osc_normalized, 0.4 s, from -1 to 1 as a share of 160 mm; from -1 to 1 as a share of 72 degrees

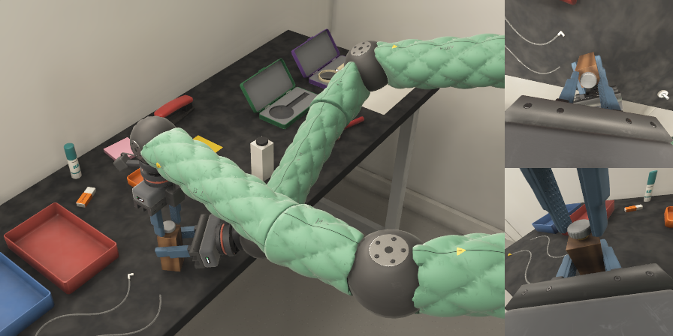R 940 -282 62, 95 -23 -21, -24 -97 0, 40. L 928 -280 120, 0 0 -100, -68 -73 0, 37. Camera 823 631 986, -6 -77 -63, -99 10 -3

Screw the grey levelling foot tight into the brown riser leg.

[0.000, 0.000, 0.000, 0.000, 0.000, 0.000, 0.46, 0.001, 0.000, 0.002, 0.002, 0.000, 0.490, 0.33]
